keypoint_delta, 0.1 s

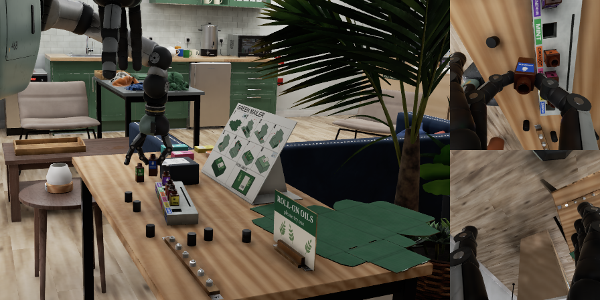R -162 68 855, 0 100 0, -5 0 100, 126, tips 0 -75 145, 23 74 147, 0 74 147, -23 74 147. L -207 422 1666, -4 100 7, 100 4 2, 20, tips 0 19 145, 23 -80 144, 0 -19 147, -23 -77 145. Base. Camera 566, 1 22 97, 100 -3 0

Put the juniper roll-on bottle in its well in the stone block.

R500500499500501501500500501t500500500i500500500m500500500r500500500 L535491444481500505511500501t500488496i500503501m500521492r500500500 B500500500
